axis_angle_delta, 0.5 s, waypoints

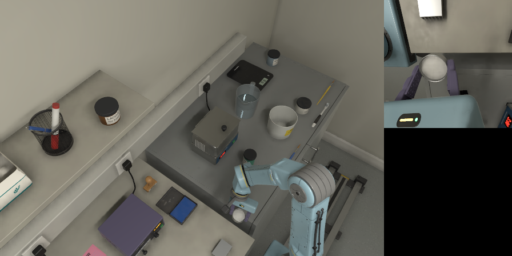R 361 -45 934, -7 37 -93, 98 19 0, 51. Camera 169 461 2176, 37 -47 -80, -79 -61 0

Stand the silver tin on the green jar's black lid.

position: 4.1 -17.0 4.2; rotation: 0.01 0.01 -1.00 32.7; gripper: 4.6
